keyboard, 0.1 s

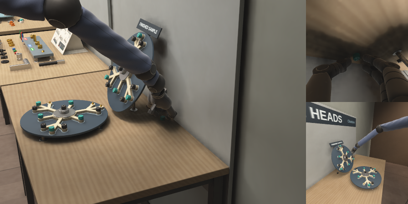R 32 790 1744, 12 79 60, -82 -26 50, 30, tips 0 -27 177, 15 25 178, -15 26 178. Base. Camera 822, -1 39 92, 100 2 0

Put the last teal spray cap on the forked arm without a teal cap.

> d1 f4 w2 B 0 0 -0.1
